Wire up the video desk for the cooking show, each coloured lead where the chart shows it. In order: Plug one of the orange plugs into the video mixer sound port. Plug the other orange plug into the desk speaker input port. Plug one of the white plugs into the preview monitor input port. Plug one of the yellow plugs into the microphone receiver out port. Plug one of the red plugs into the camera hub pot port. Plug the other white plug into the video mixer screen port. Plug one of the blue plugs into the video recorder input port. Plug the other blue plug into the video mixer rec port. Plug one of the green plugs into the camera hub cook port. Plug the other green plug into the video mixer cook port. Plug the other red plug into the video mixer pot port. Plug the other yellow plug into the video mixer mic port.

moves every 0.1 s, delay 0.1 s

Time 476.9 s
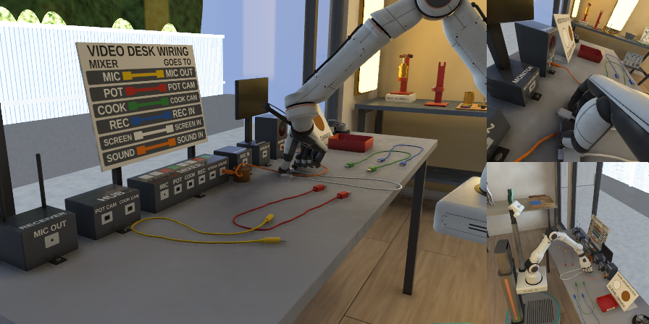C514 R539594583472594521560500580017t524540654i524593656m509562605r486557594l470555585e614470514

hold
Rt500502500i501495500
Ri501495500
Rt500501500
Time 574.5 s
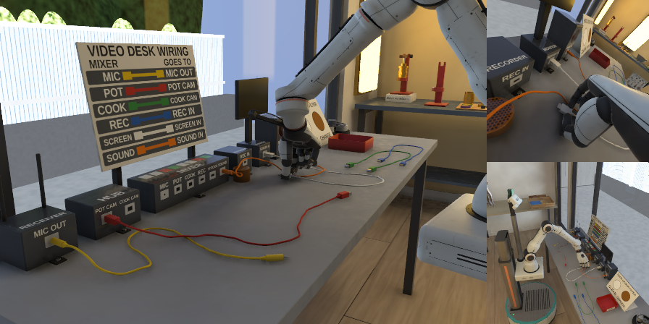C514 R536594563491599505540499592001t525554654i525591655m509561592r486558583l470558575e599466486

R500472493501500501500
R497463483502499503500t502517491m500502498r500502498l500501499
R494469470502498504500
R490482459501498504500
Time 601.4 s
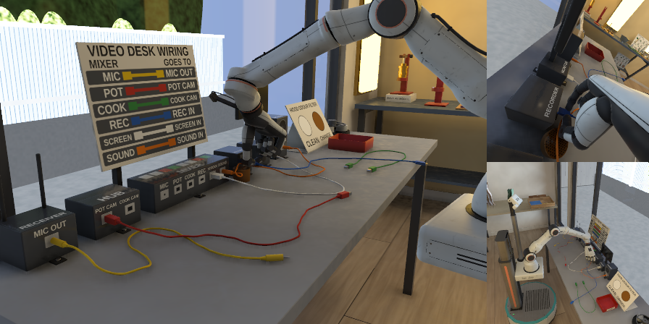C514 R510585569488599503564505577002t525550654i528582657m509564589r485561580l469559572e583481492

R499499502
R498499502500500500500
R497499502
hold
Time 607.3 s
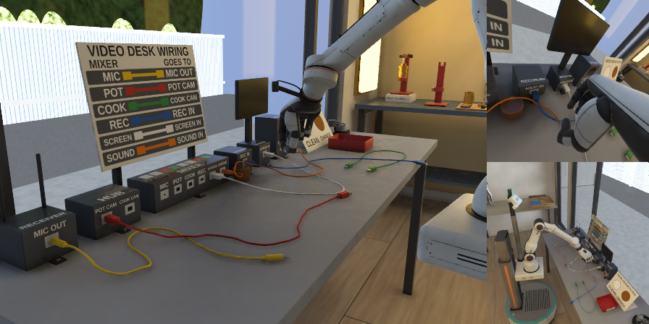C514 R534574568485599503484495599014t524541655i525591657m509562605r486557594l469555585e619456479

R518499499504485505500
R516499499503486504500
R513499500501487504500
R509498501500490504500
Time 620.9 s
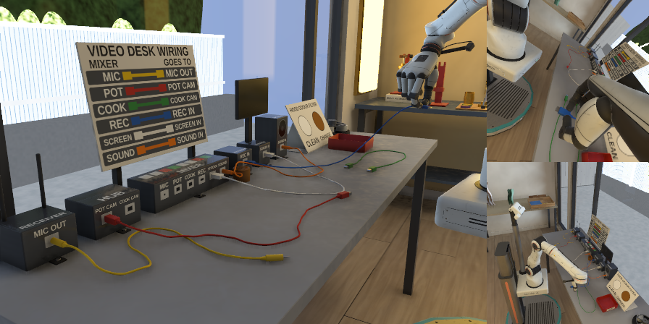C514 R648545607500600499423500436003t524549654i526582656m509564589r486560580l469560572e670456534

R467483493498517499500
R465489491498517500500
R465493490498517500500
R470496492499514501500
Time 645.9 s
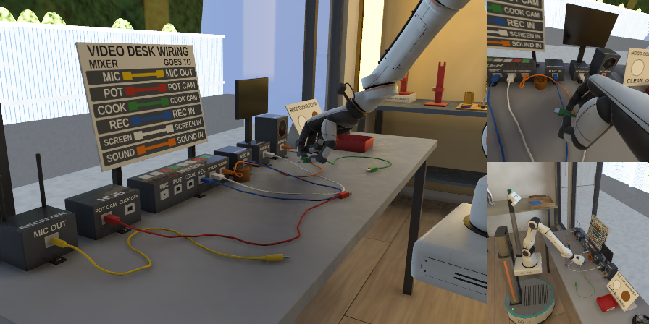C514 R546578548463591479451500587002t525550654i526581656m509564589r486561579l469560572e621455467

R471499456499508499500
R471499456499508499500
R472499456500508499500
R472499456500508499500
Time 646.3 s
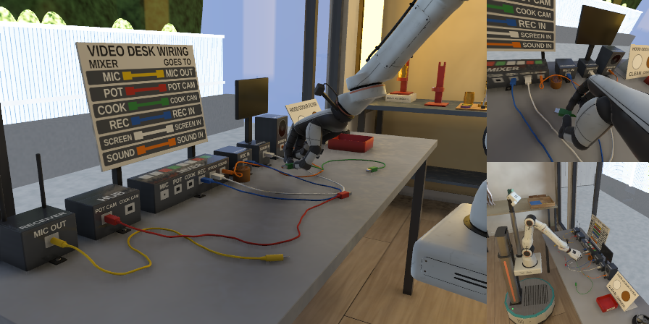C514 R534578530462591483463502593002t525550654i526581656m509564589r486561579l469560572e622453454

R472500455499509500500
R471500456500509500500
R472501456500508500500
R471500456500508501500
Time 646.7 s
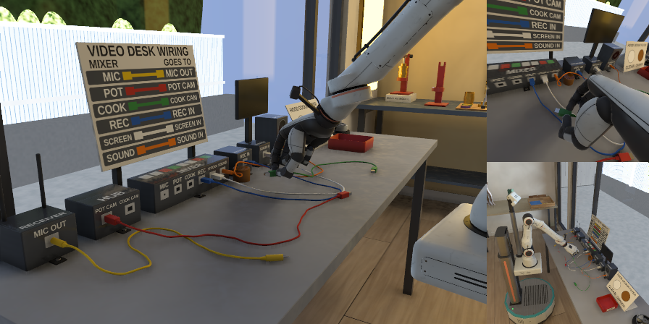C514 R521578511461591489477501597002t525550654i526581656m509564589r486561579l469560572e623452447

R472501457500508501500
R472501456500507501500
R472501457500507501500
R472500456500508501500
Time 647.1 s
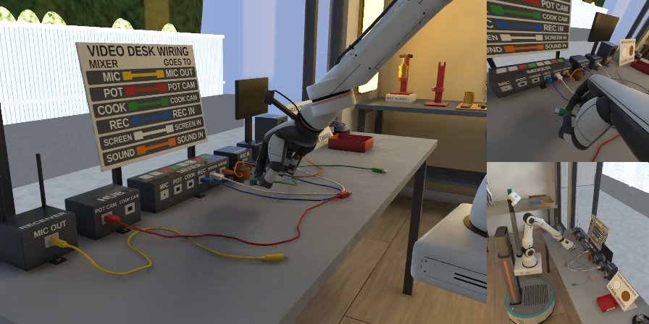C514 R509578492458591496490500599002t525550654i526581656m509564589r486561579l469560572e617452445

R472500456499508500500
R471501457499508500500
R468501460499507500500
R464501463499507500500
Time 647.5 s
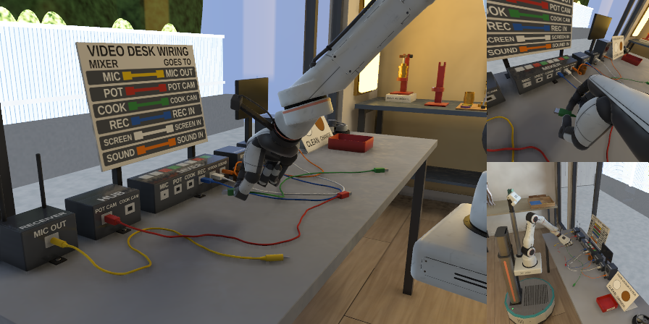C514 R496578473458591502504499600002t525550654i526581656m509564589r486561579l469560572e606455441

R459501470499508500500
R455502477499508500500
R452503486499508501500
R453503494499508501500
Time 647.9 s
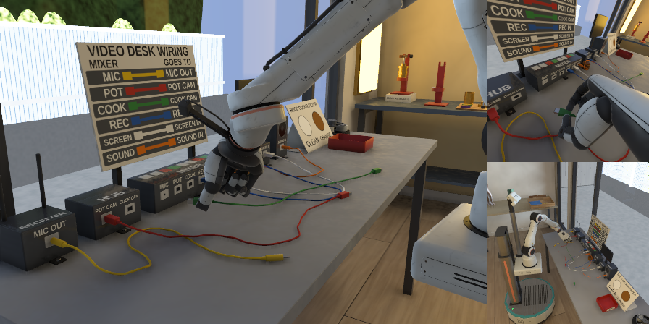C514 R478579461459591507517500599002t525550654i526581656m509564589r486561579l469560572e588462435

R457504499499506501500
R463506502500504501500
R473508505500502501500
R482508506
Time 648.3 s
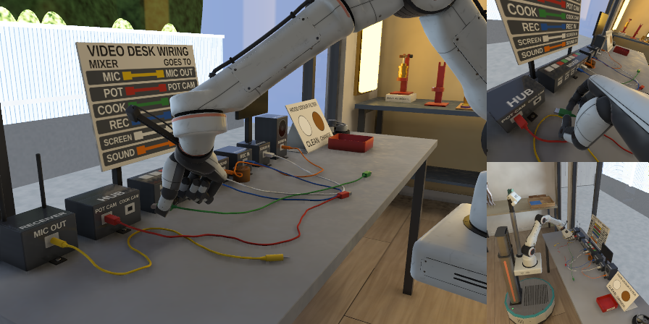C514 R460581461460591511526500597002t525550654i526581656m509564589r486561579l469560572e572475433

R492504504
hold
Rt503516492i503484490
Rt502512495i502487493m500501499r500501499
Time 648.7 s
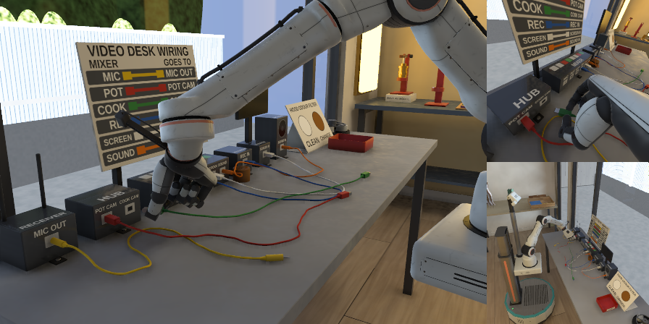C514 R456583462459591510526500597002t525550654i526581656m509564589r486561579l469560572e567479433

R501499501t502507497i502492495l500500499
Rt501507497
hold
R502498502500501500500i501492496m500499501l501500501
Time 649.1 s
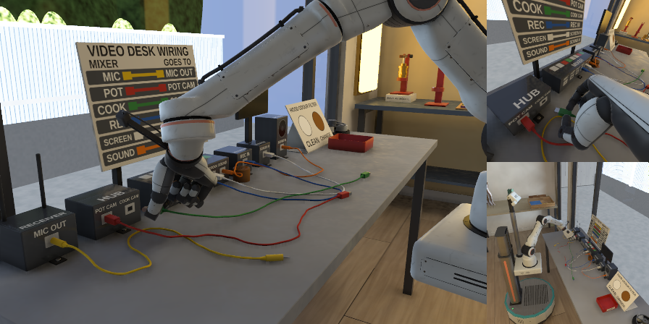C514 R456583462459591510525500597003t526549654i526581656m509565588r486562578l468560571e568478433

hold
hold
hold
R498501501500505500500
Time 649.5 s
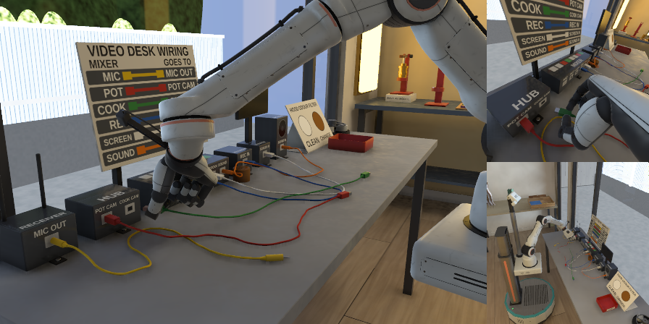C514 R456583462459591511526500596002t526549654i526581656m509564589r486562579l469560572e568478433

R494502501500510501500
R490504501500513501500t501508497i502491496r499500500
R488504501500516500500t501511496i502489494
R488504502500516500500t501513495i502487493
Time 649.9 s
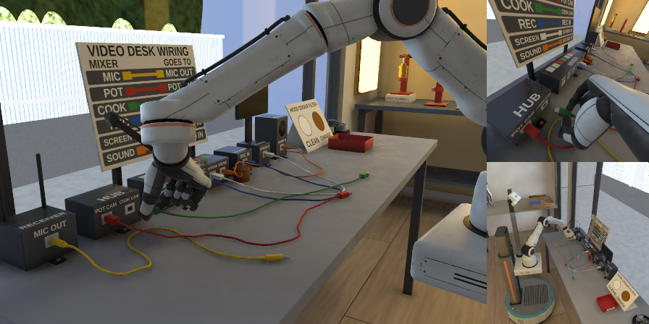C514 R453584463461590517541501591002t526549654i526581656m509564589r486562579l469560572e562484432

R490503502500515501500t502514494i503486492
R491502504500510501500t502516493i503484491
R492501504500505500500t502518492i504482490
R496499503500502500500
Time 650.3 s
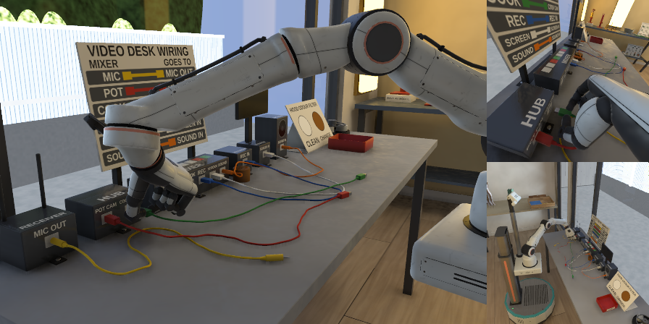C514 R448586465465591524557501582002t526550654i526581656m509564589r485562579l469560572e553498432

Rt502516493i502483490
R501498500500500501500t501512494i494488492m500501499r500500499l500500499
Rt502508497i493492495
Rt502507497i497492495
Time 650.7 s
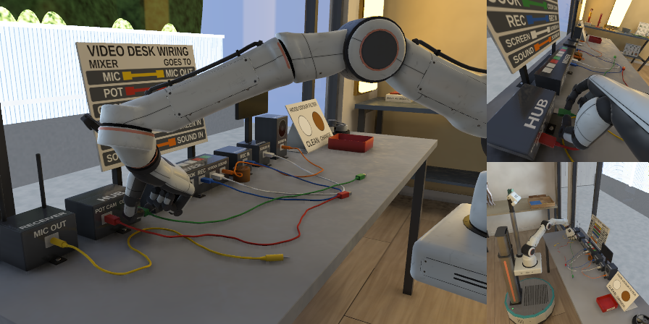C514 R447586465465591524559501581002t525550654i528581656m509564588r485562579l468560571e552501432

Ri501492496l501500501
Rm500499501
hold
hold
R502499501
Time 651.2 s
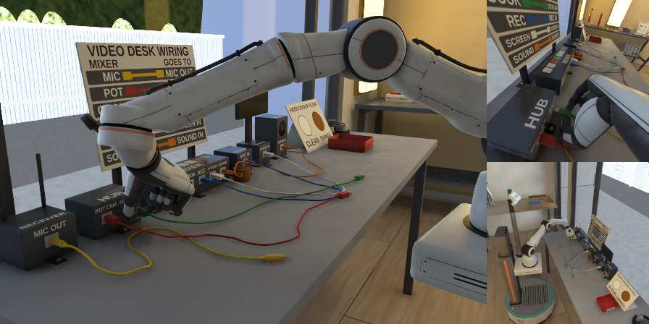C514 R447586465465591524559501581002t526549654i526581656m509564589r485562579l468560572e552501432

R502499503 B500502500
R503499505 B499505500
R505499505 B499507500
R506499506 B498508500
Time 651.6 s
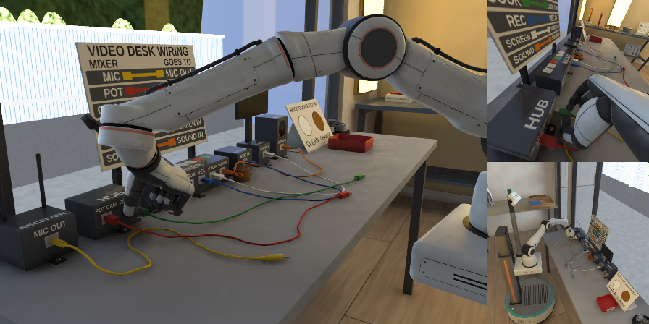C514 R447586466465591524559501581002t526549654i526581656m509564589r485562579l468560572e552500432

R506498509 B498510500
R508498511 B498512500
R508498511t501509496r500500501 B498513500
R509499513t501508497 B497514500
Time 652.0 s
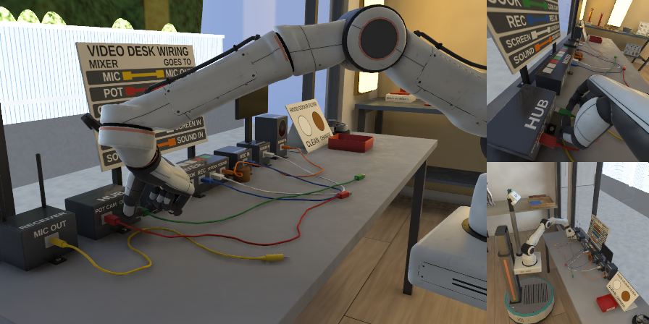C514 R447586466465590524558501581002t526549654i526581656m509564589r485562579l468560572e551497430

R509498513 B497515500
R510498513 B497516500
R509498513 B497516500
R509498513t501510496i501490495 B497515500
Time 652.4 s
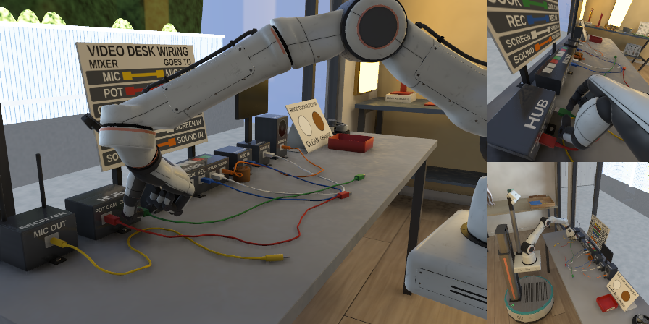C514 R447586465465590524558501581002t526549654i526581656m509564589r486561580l468560572e550493426

R509499513t501508497i501492496r500500499 B497514500
R509499512 B497514500
R508499510 B498513500
R507498510t501509496 B498512500
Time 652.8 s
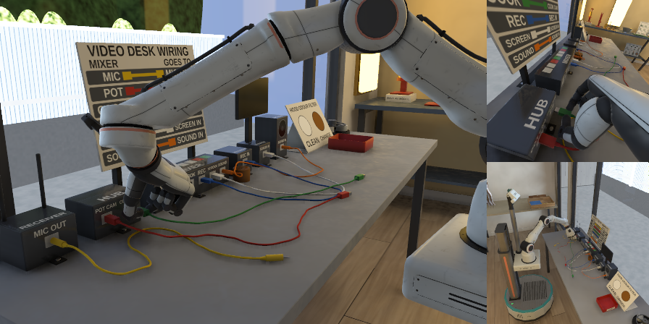C514 R447586465465590524558501581002t526549654i526581656m509564589r486561579l468560572e549489423

R506498509t501508497 B498510500
R505499506 B499508500
R504499505 B499506500
R503499504
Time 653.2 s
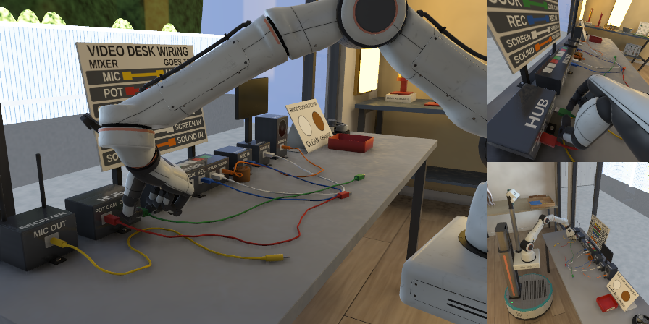C514 R447586465465590524558501581002t526549654i526581656m509564589r486561579l468560572e547487421

R503498501 B500501500
hold
hold
hold
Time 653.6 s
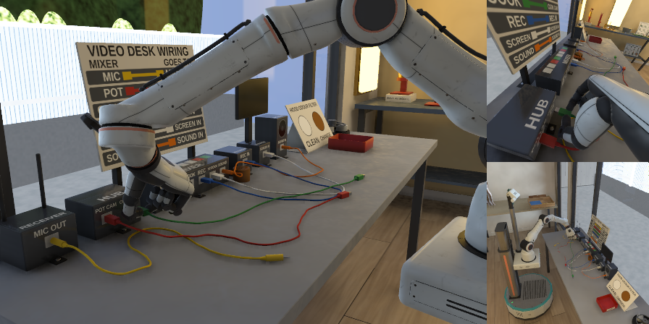C514 R447586465465590524559501581002t526549654i526581656m509564589r486561579l468560572e547487421

R500498498500503500500
R499498497500506501500
R499499497
Rt501510496i502491495
Rt501509496
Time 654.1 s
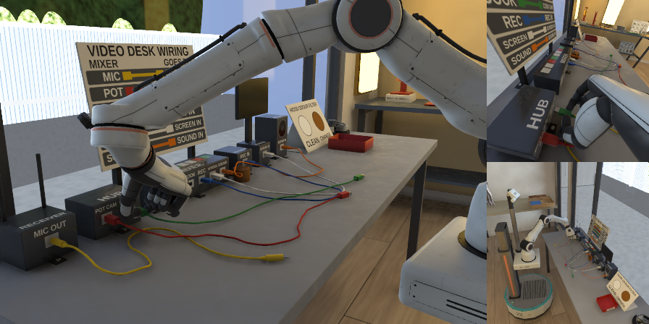C514 R447586464466590526563502578002t526549654i526581656m509564589r486561579l468560572e546489420

Rt501508497i501492496
R501499500
hold
R501499499
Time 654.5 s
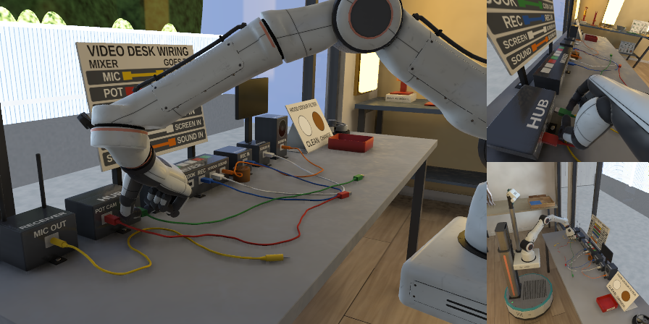C514 R447586464466590526563502578002t526549654i526581656m509564589r486561579l468560572e546489420

hold
hold
hold
hold
R501499503499497499500
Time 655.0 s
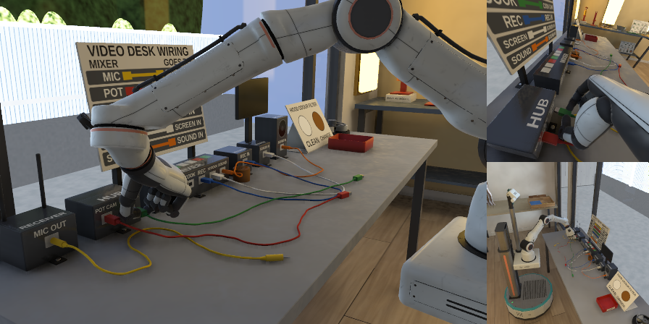C514 R447586464466590526563502578002t526549654i526581656m509564589r486561579l468560572e546489420

R501498505499494499500
R500498505
R499498502t501509496
R498500501t501508497
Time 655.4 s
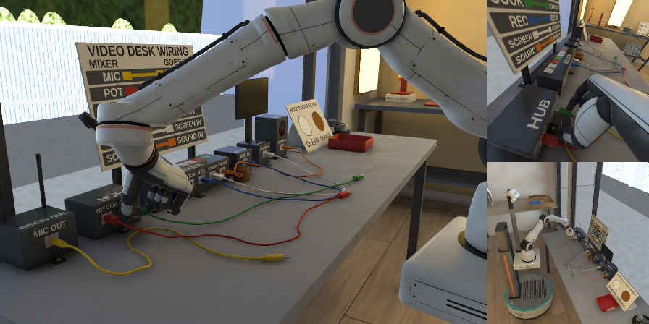C514 R446585466465591523558502581002t526549654i526581656m509564589r486561579l468560572e547488421

R498499502
R498499502
R498499502t501509496
Rt502511495i502489494
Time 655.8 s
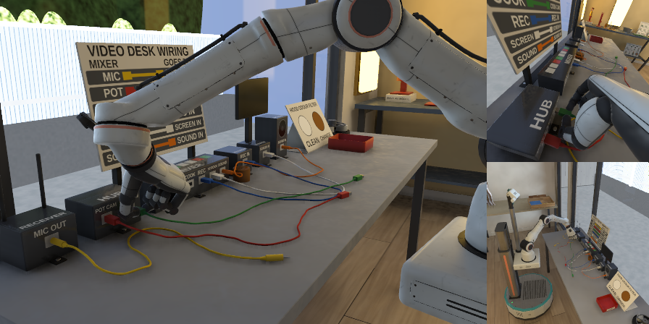C514 R445586466465591523558502581002t525550654i526581656m509564589r486561579l468560572e546489421

R499499501500500500500t502512494i502487493
Rt503514493i503485492
Rt503516492i503484491
R500499500500500500500t503518492i504482490
R499498501
R497498502
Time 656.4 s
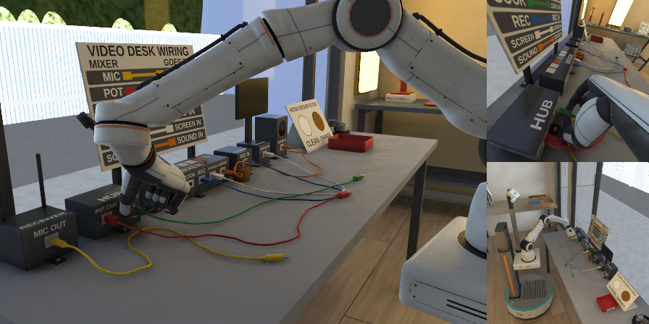C514 R445586466465591523558502581002t526550654i527581656m509564589r486561579l468560572e546489422

R495497501500500499500i496481488
R494497500500500499500
R493497501499500499500
R493497501t504516492i492481487
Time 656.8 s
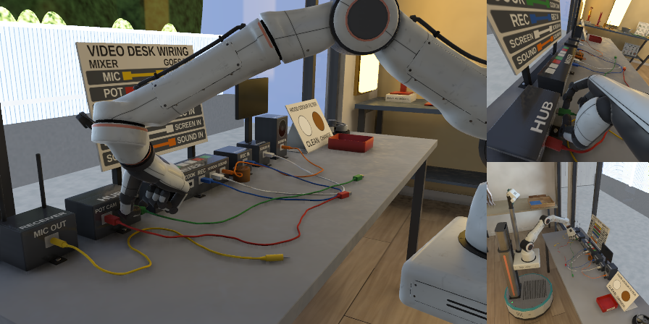C514 R445586467467591523560502580000t525551654i538581657m509564589r486561579l468560572e545490422

R492498501500499499500t503516491i491484490
R494499501
R496500502i501481490
R495500502
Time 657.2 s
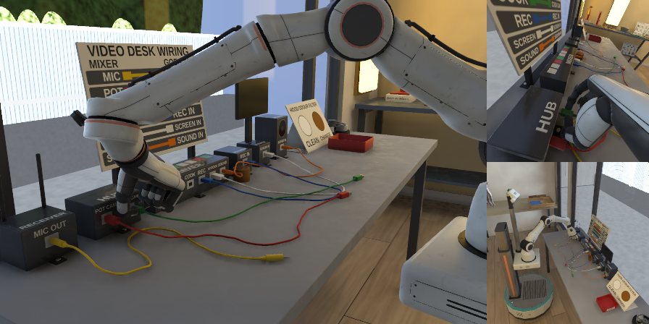C514 R443585467468592522561502580000t522552653i530582656m509564589r486561579l468560572e544492422

R494499503
R492499503
R491499503
R491499504
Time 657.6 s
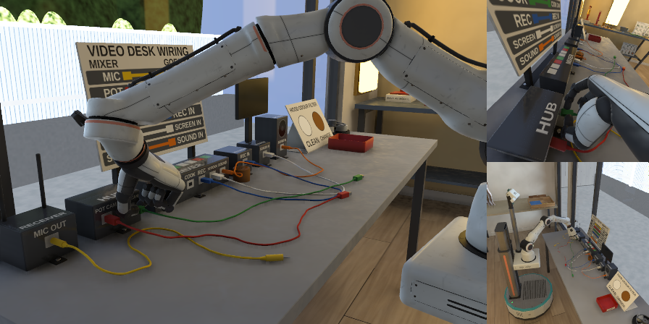C514 R443585468468592522561502579000t521552652i534582656m509564589r486561579l468560572e543493423

hold
hold
hold
R492499502501499499500
R491499502501500499500
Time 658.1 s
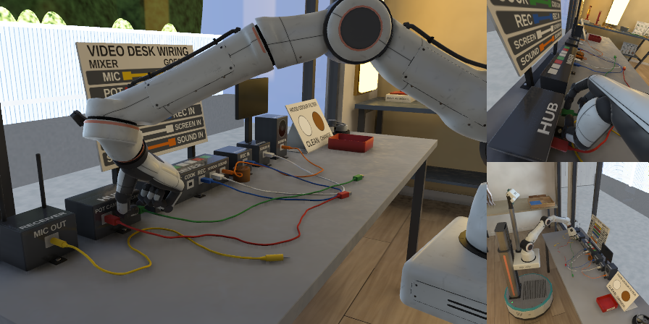C514 R443585468467592522561503579000t520552652i534582656m509564589r486561579l468560572e543493423

R490499502500501499500
R492499501
R492499501500500500500
R491499501500501500500
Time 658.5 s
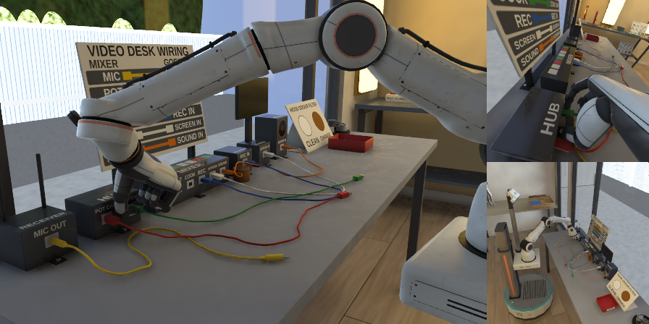C514 R442585469468592523563502577000t520553652i534582656m509564589r486561579l468560572e541496423

hold
R492499501
R492499501501498499500
hold
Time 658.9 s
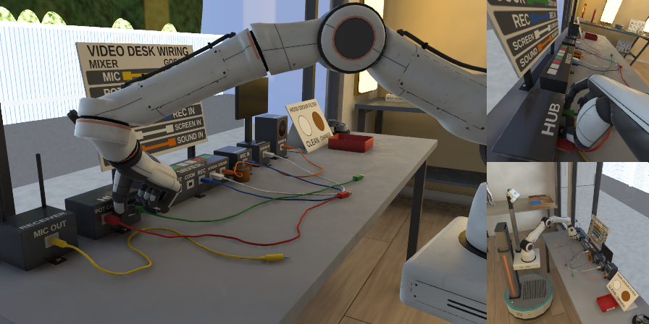C514 R441585469468592524565503576000t519553652i534582656m509564589r486561579l468560572e541497423

R493499500
R496499498
R500499496
R502499495
R503499494
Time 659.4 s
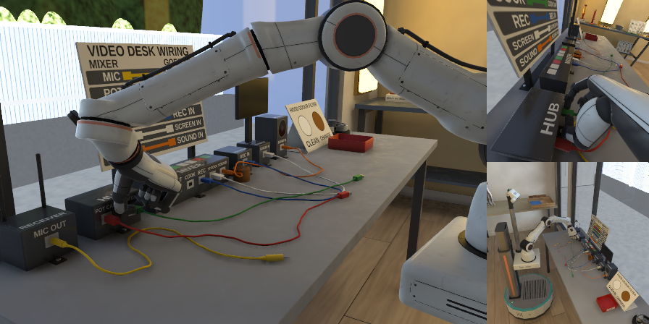C514 R442585468468592524565502576000t521553652i534582657m509564589r486561579l468560572e541496423

R503499495
hold
hold
R501499496t502508497i495488494
R500499496t499500500i500499500
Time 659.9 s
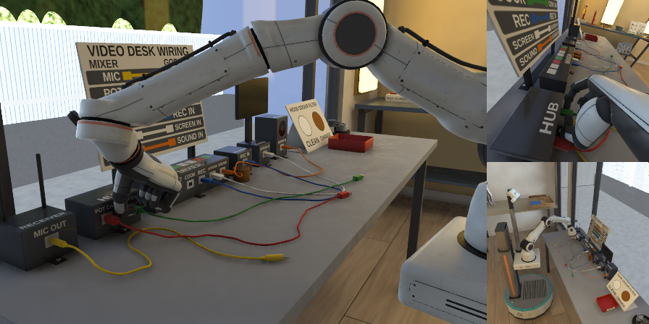C514 R442585468469592524564502577000t522553653i535582657m509564589r486561579l468560572e542495422

R500499497t500499500i501501500
Rt501498499
R500500498t501497500i501501499
Rt500495500i500502499m500500501r500500501l500500501
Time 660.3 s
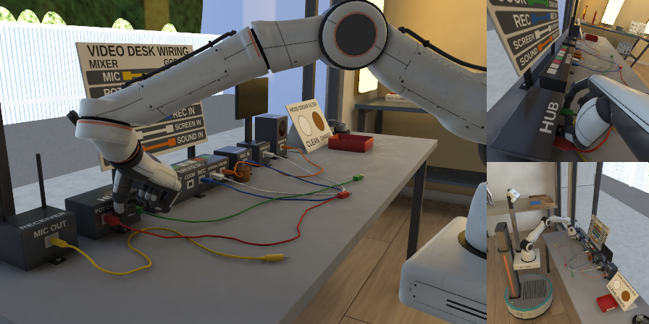C514 R442585468469592524564502577000t522553652i535585658m509564589r486561579l468560572e542495422

Rt501490502i495505499m500499507r500499502l500499502
Rt502489503i491505499m500497510r500497509l501498504
Rt503487504i492502499m500498511r500498505l502497508
Rt503487504i496500500m499500508r500498509l501498504
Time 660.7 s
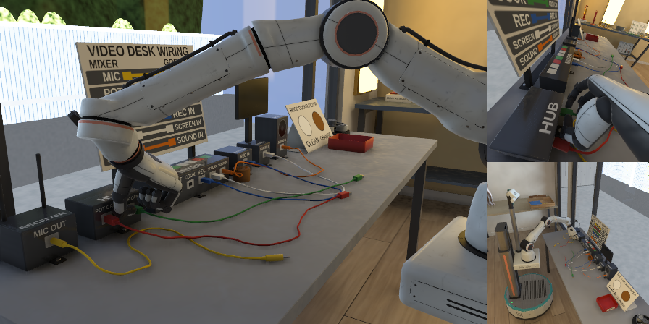C514 R442585468468592523564502577005t523550652i529590657m509561597r486559585l468558575e542495422

R500498497t503486504i498500500m499501506r500499507l501497505
R504491496t501485504i498501500r500499506l501498504
R511482495500502499500t500487503m500500502
R523472500500506500500t498500500r500500501l501500502
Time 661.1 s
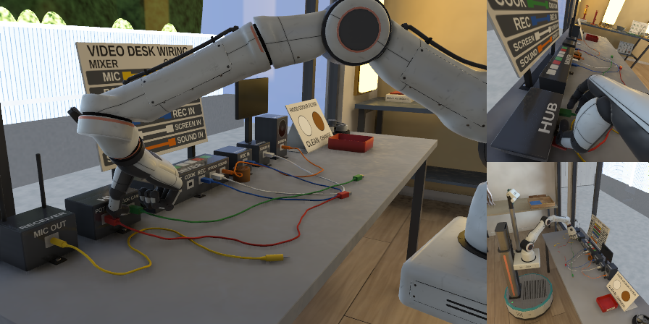C514 R443583467469592523564502577020t526536656i525591657m509562605r486557593l470554582e543494422

R534469507501511500500t499507498l500501502
R541477515501514500500t499508498
R543488521500515499500
R543495526500516499500
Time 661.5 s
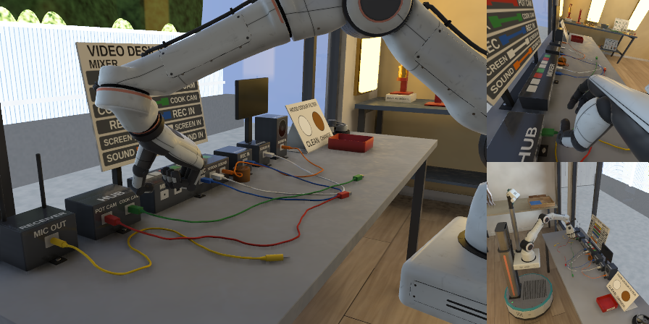C514 R458573471472592528575503566015t525541655i525591657m509562605r486557593l469555584e550483423

R543498527500516499500
R544499527500516499500
R544499528501517499500
R543499527501517499500
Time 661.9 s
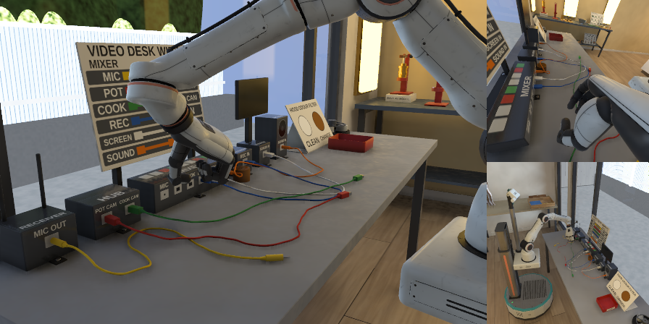C514 R477572483479592534588503547014t525542655i525591657m509562605r486557593l469555585e556477428

R543499527501516499500
R543499528500516499500
R543499528500516498500
R544499528500516498500
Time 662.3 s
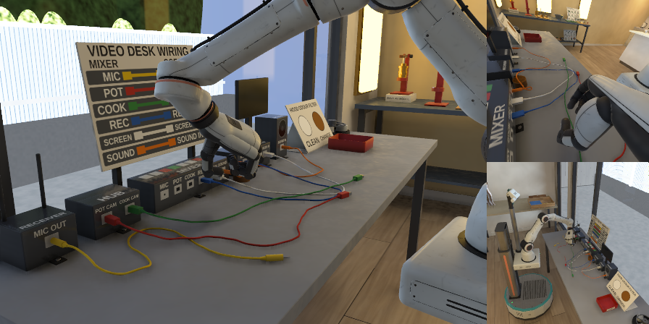C514 R495572495488592538597503525014t525542655i525591657m509562605r486557593l469555585e562473434

R544499528501516499500
R544499528501517499500
R543500528501516499500
R543499528501516499500
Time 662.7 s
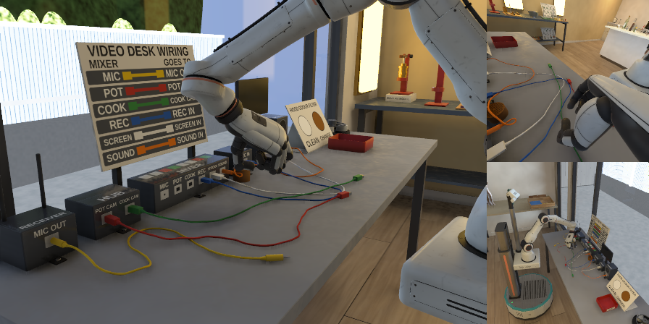C514 R514572507498591541600502501014t525542655i525591657m509562605r486557593l469555585e567470441

R543499527500516499500
R543499528500516499500
R542500528500516499500
R542499527501516499500
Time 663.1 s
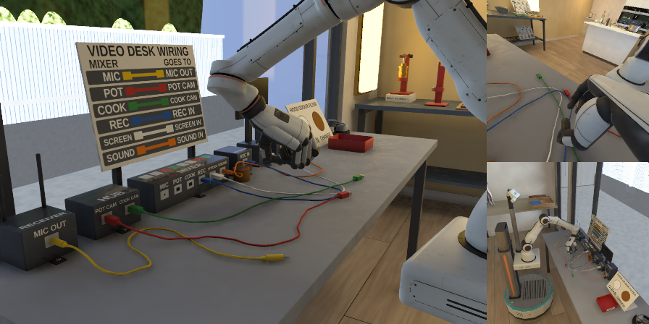C514 R533572519507591540598502478014t525542655i525591657m509562605r486557593l469555585e572469448

R543499527501516499500
R543499527500515499500
R543500529500515499500
R543500528501516499500
